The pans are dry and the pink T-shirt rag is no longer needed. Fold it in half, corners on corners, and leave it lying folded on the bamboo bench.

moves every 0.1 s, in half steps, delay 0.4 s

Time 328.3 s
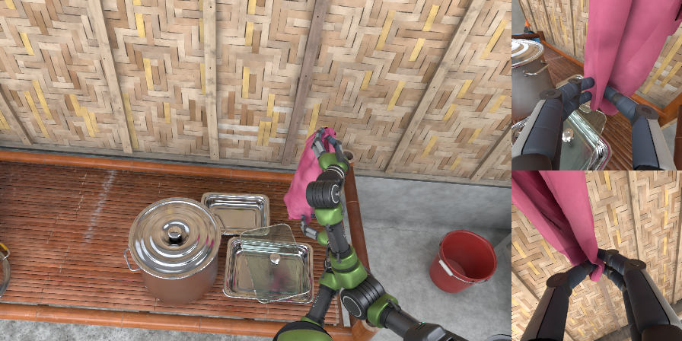C553 R576757477481503598404479482000t500496645i512503646m488505648e607813371 L580855461440526576579500562007t500514645i512491647m488489646e560859333

L502498499t500496500i500505500m500505500
Lt500496500i500505500m500505500
Lt500495500m500506500
Lt500498499i500503499m500502499
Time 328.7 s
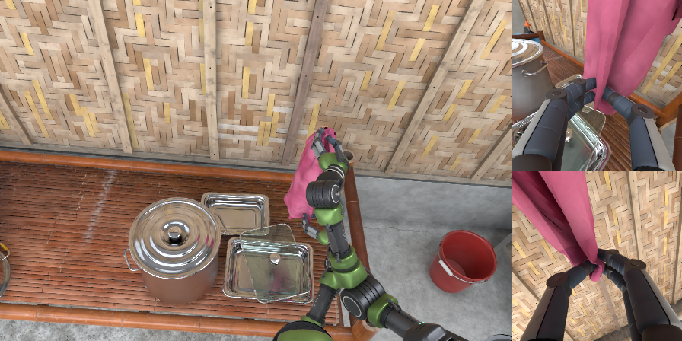C553 R576757477481503598404479482000t500496645i512503646m488505648e607813371 L580855462440526576579500562000t500510645i512496647m488494647e560859334

Lt500486493i500512494m500511494
Lt500476486i500520489m500520489
Lt500469481i500525485m500525486
hold
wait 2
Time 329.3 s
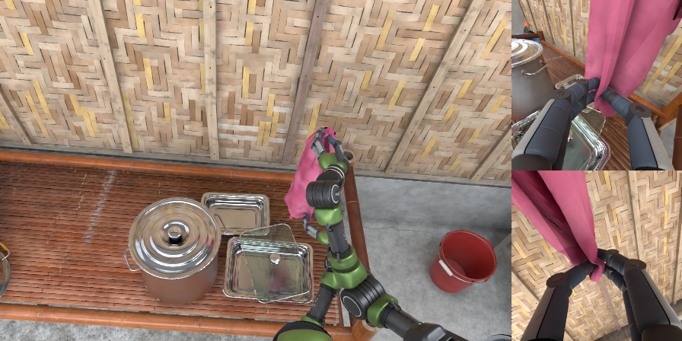C553 R576757477481503598404479482000t500496645i512503646m488505648e607813371 L580855462440526576579500562000t500509646i512497648m488496647e560859334

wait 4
R503498498 L499498498499502503500
R516500496496500505500 L483498503492506507500
R530502497494500513500 L466496508485512511500
R544504496490500519500 L451494514479518516500
R547508498490500522500 L445492517476522518500
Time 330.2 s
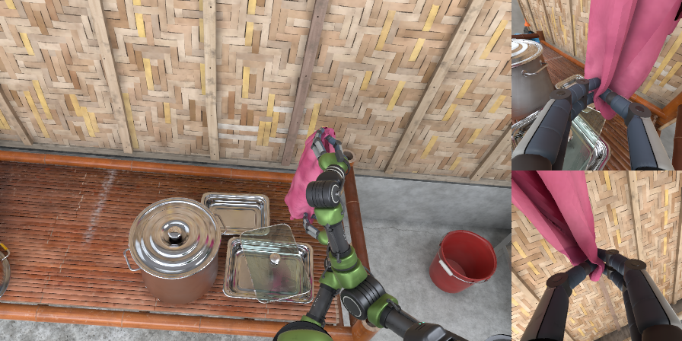C553 R576757477481503598404479482000t500496645i512503646m488505648e607813371 L580855462440526576579500562000t500508645i512498647m488497647e560859334

R549510497488500523500 L444492518476524518500
R546510497487500521500 L445490517476524518500
R546510497487500521500 L448488518474524519500
R543512499488502523500 L448486518474524519500
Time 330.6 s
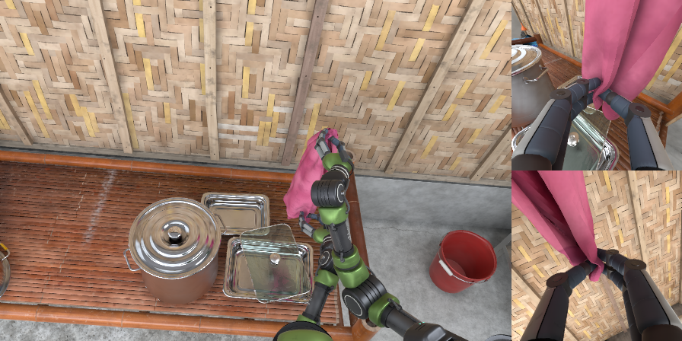C553 R581758477480506598406471483000t500496645i512503646m488505648e610814373 L574855464444529578583511555000t500508645i512498647m488497647e558860334

R544514500488502523500 L449486520476524518500t500471482
R543516499488502523500 L448486518477526520500
R544520500488502523500 L448484518480528521500
R541522500488502523500 L450482517483528523500
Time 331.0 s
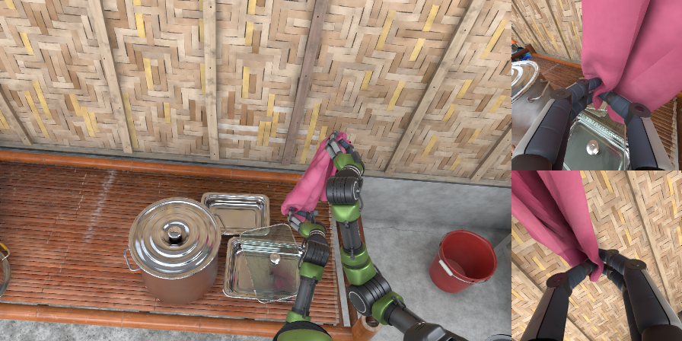C553 R589760477479510597411458486000t500496645i512504646m488504648e614815375 L565854467452535580587528540000t500508645i512498647m488497647e555859338

R540524502486504524500 L451480519485528522500
R538526502486504524500 L451480519486528524500
R539530503488504523500 L452478521485528522500
R536532503490502522500 L454476520485528522500
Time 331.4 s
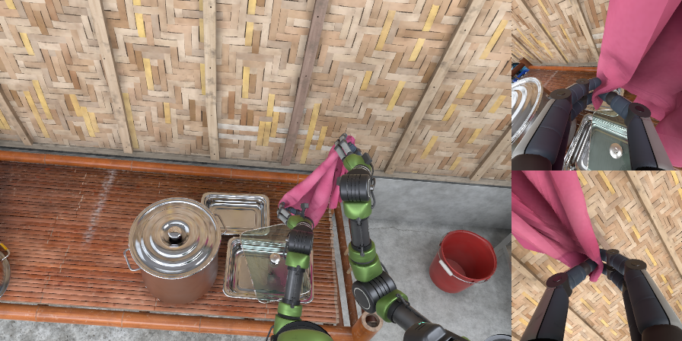C553 R597765477479515597418443491000t500496645i512504646m488504648e619816377 L554851471461541583588544519000t500508645i512498647m488497647e552857344

R536534503490504522500 L456472520485528522500
R534536504490504522500 L456472520486528524500
R534538504491504524500 L458470519487528526500
R532540503492504523500 L457470518489528525500
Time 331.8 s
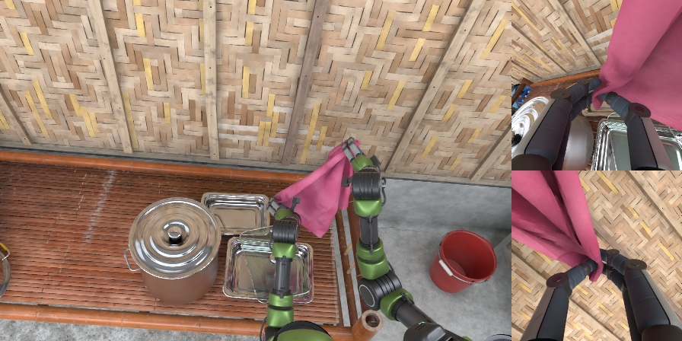C553 R603770478479519596427432498000t500496645i512504646m488504648e624817379 L546848475470544585582557500000t500508645i512498647m488497647e549854351

R532540503495506524500 L460468518493530525500
R529540502495506524500 L461466520496530525500
R527544503495506524500 L463464519498530524500
R524544502495506524500 L465464520496530525500
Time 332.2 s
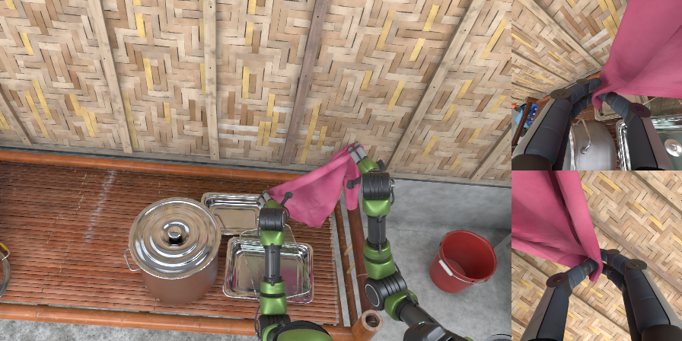C553 R608776479478522595436424503000t500496645i512504646m488504648e629820379 L540844478477546586573566484000t500508645i512498647m488496647e545849360

R523548503492506523500 L467462519499530526500
R523546503491506524500 L469460518499530526500
R521550504489506525500 L470458517500528525500
R520552502490506527500 L472458516501528527500
